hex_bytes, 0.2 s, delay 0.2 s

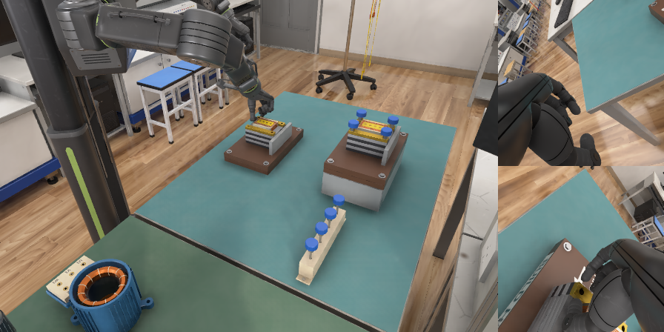R 15 539 999, 5 99 -16, 56 11 82, 14, tips 14 21 90, 14 58 92, 5 36 62, -8 33 55, -18 33 49. L -46 436 1366, 0 100 0, -96 0 28, 16, tips 14 -20 90, 14 -59 92, 5 -36 62, -8 -34 55, -18 -33 50. Base. Camera 617, -2 58 81, 100 3 0

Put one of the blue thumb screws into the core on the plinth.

7FF7F9795800800800D35800800800800800800800800800800800800800800800800800800800800800CF2800800800800800800800800800800800800800800800800800800
